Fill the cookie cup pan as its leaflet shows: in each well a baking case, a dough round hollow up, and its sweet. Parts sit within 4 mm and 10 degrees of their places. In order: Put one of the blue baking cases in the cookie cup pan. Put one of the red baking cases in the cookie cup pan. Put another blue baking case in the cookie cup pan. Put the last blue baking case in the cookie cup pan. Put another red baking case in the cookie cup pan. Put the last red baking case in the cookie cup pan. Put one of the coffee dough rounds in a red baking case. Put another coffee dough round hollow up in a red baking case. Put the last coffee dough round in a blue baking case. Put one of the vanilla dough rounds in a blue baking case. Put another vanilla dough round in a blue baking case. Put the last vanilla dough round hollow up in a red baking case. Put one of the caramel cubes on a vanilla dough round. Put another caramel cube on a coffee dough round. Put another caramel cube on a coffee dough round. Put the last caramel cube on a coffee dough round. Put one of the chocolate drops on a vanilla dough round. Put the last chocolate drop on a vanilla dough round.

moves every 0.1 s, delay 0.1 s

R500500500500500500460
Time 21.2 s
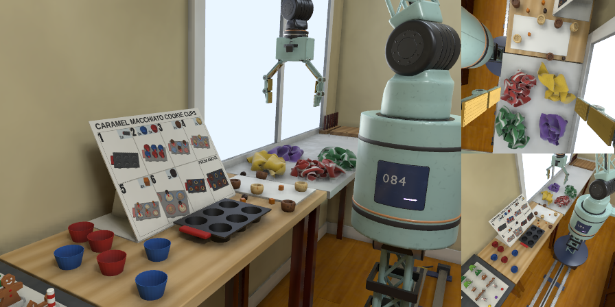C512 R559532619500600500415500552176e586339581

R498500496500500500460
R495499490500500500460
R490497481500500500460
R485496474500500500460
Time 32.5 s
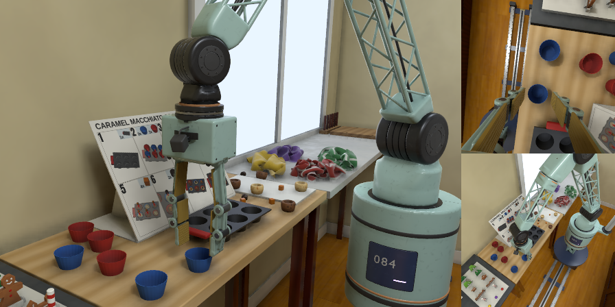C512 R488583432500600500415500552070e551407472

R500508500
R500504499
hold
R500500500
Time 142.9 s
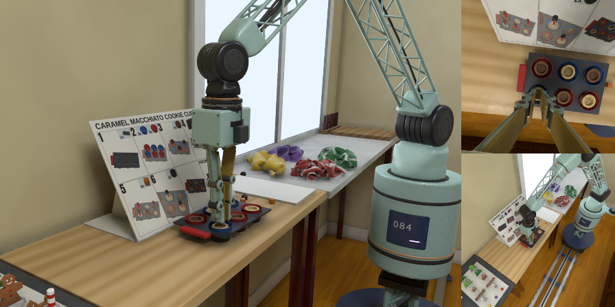C512 R498582468501600500555500584013e574425521

R500504500500500501515
R500500500500500500508
R500500500
hold
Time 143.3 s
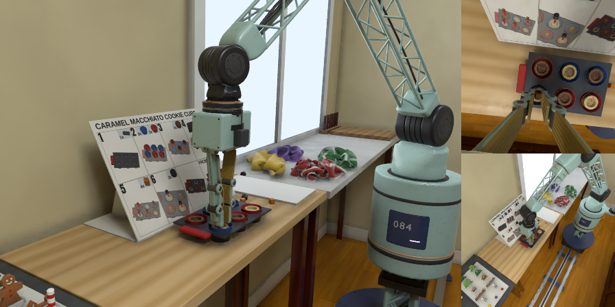C512 R497583468500600500555500584028e574425521

hold
hold
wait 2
R500493500
R500486501500500500508
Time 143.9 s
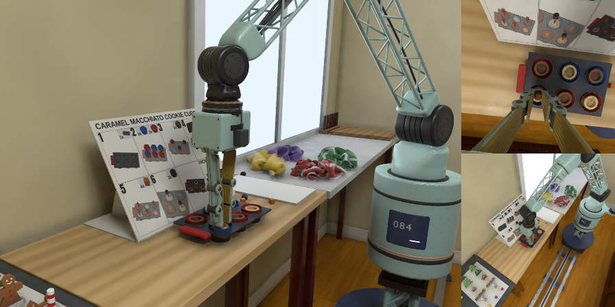C512 R497582468500600500555500584021e574425521

R502479508500501500500
R504478518500503500500
R509482533500507500500
R513489547500511500500
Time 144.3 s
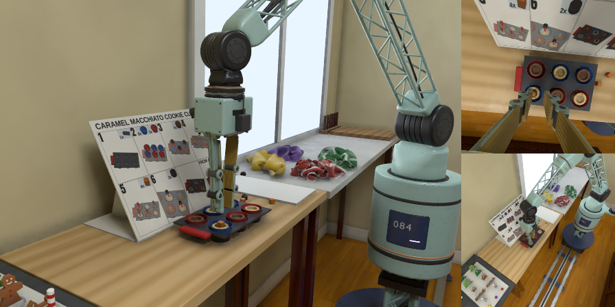C512 R499574476500600500559500581029e579418528

R515495557500515500500
R516497561501518499500
R517499563501519499500
R517500562501519499500
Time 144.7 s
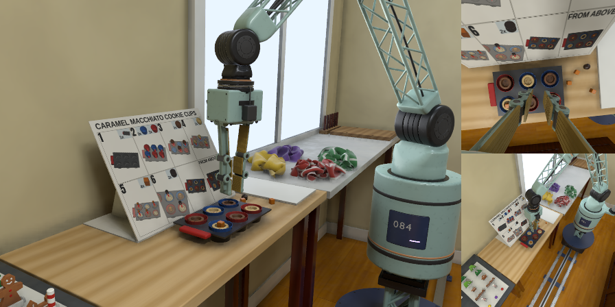C512 R507572505499600498580502560029e585408543

R515501557502517499500
R513503549502515498500
R511505540502511498500
R508508532502507499500
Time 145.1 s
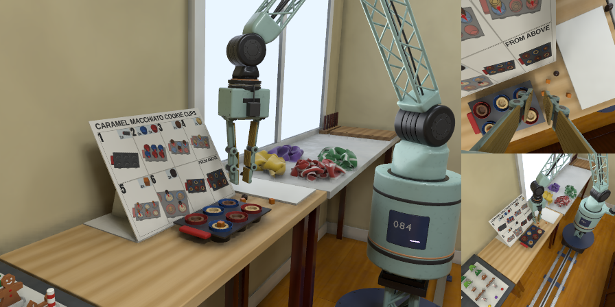C512 R511573523499600498590502545029e588403554

R505510520503504499500
R503510511502503499500
R501507504
hold
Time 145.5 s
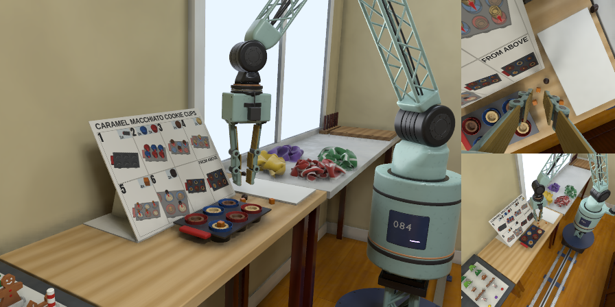C512 R513577529500600499592501540029e586404556

hold
hold
hold
R499510500501501500500
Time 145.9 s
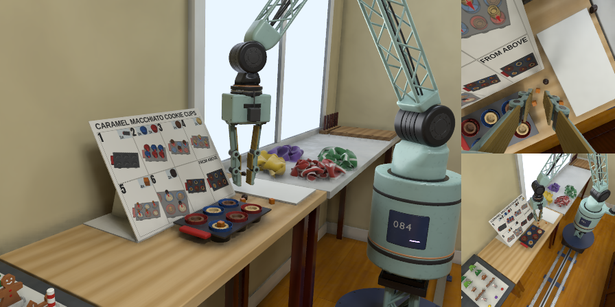C512 R513577529500600499592500540029e586404556

R499520500500502500500
R499525500500502500500
R500521500
R501517500500501501500
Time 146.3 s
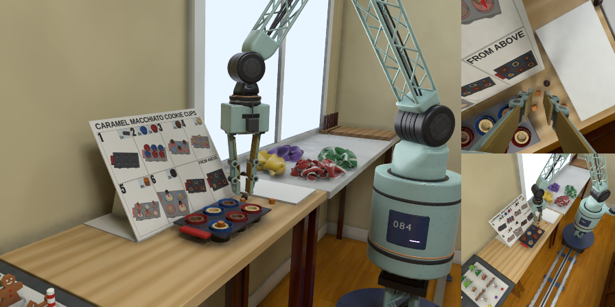C512 R513586529501600500592500538029e580408554

R500513500
R500507500
hold
hold
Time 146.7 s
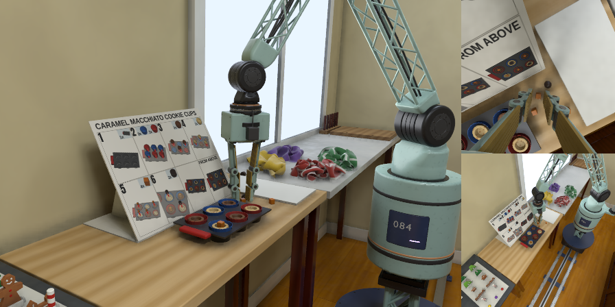C512 R512590529500600500593500537029e578410553

hold
hold
R500500500500500500480
hold
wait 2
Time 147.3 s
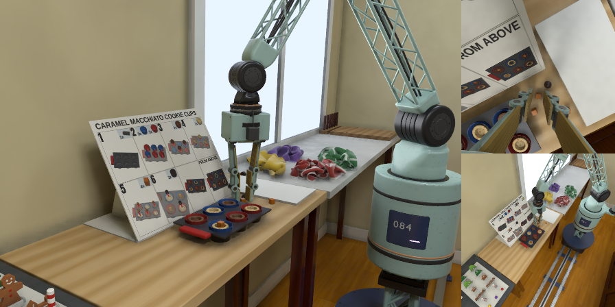C512 R512590529500600500593500537017e578410553

hold
hold
R500499500500500500495
R500494500
R500488500
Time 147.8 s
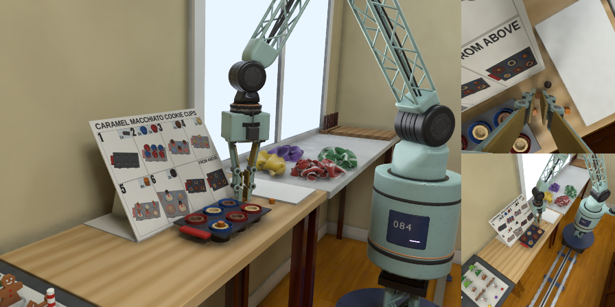C512 R512589529500600500593500537013e579409553

R500479500500499500500
R499472498500498499500
R495467491500495499500
R489468481500492499500
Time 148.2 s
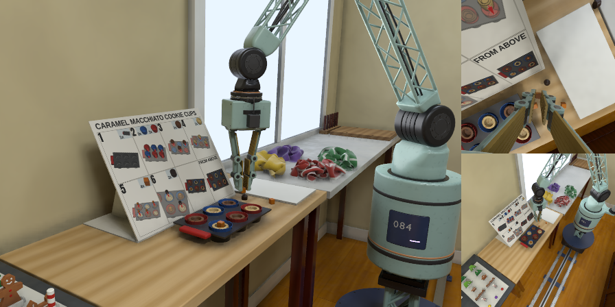C512 R512578528499600499591501541013e586405555

R480475467501489499500
R473485456501485500500
R469495450500483500500
R468499448499482500500
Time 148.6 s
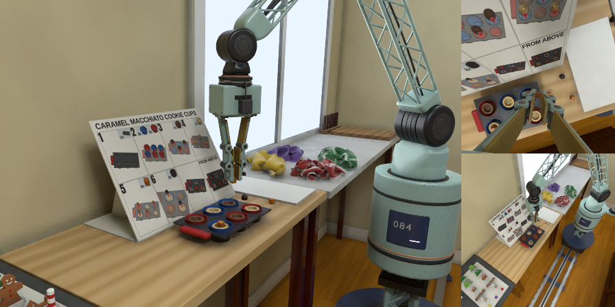C512 R502570511501600502581499558013e583408547

R469502448498482501500
R470502449498482501500
R473503454498485502500
R476505460498488502500
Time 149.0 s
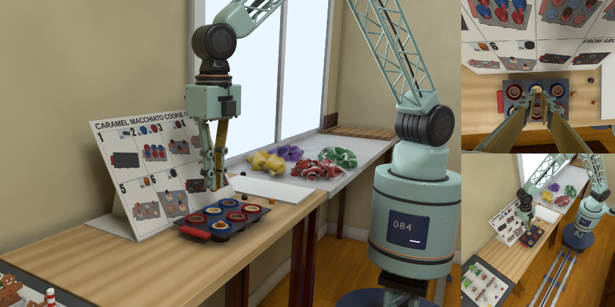C512 R489570490502600502564498577013e574419535

R481507468498491502500
R485509476498494501500
R490511484498496501500
R495511491498497501500
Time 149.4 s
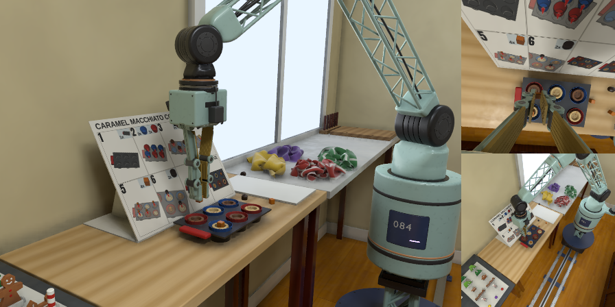C512 R483573479501600501556498583013e569426528

R498507496
hold
hold
hold
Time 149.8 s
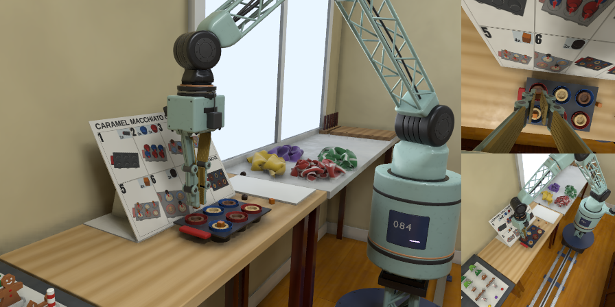C512 R483575478500600500555500584013e568426528

R500509500
R500518500
R499520500
R500514500
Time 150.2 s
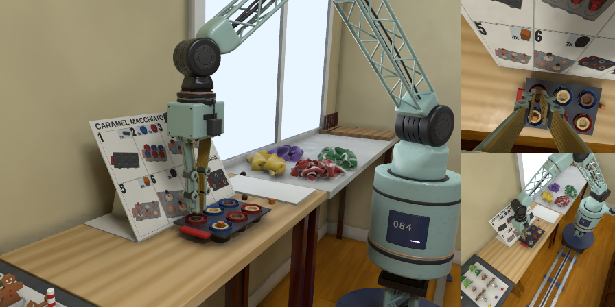C512 R482581478501600500555500584013e566429527

R500507500
R500504500500500501515
R500501500500500500508
R500500500
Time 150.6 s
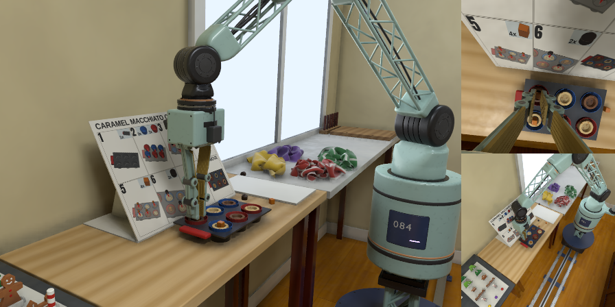C512 R482583478500600500555500584019e565430526

hold
hold
hold
R500493500
R501486501500500500508
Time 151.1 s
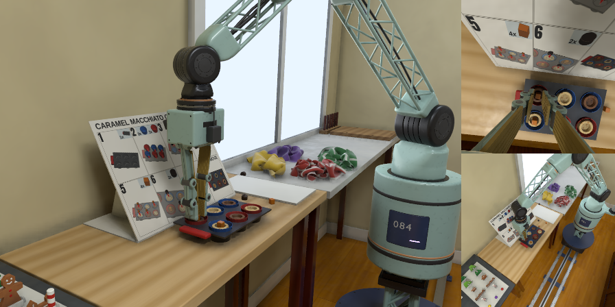C512 R482583478500600500555500584021e566429526

R506480505
R512478511500502500500
R523481522500505500500
R532488532500507500500
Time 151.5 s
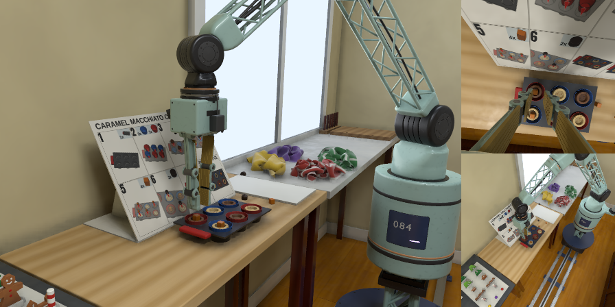C512 R488574483500600499558501582029e572421531

R540495539501509500500
R544497543501512499500
R545499545501514498500
R545499545501514498500
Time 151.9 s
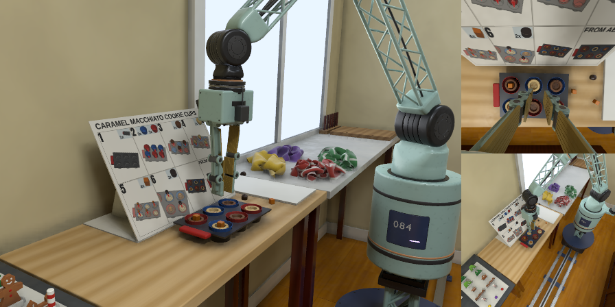C512 R503572499498600499569502573029e585409542

R546500544501514498500
R545499543501513498500
R540501539502511497500
R535503535502510497500
